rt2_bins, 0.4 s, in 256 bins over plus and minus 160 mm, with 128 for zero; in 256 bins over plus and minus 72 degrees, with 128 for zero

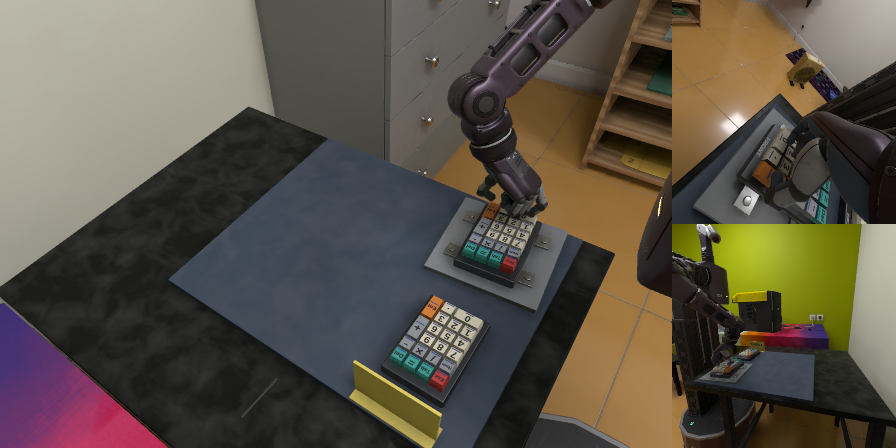R 290 -261 68, 14 1 -99, -99 -5 -14, 26, tips 13 13 90, 13 66 92, 5 36 62, -8 34 55, -18 33 50. Base. Camera 152 353 665, 43 -54 -72, -82 -56 -6

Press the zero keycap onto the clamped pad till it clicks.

0 128 128 114 128 128 128 173 128 128 128 128 128 128 128 128 128 128 128 128 128 128 128 128 128 128
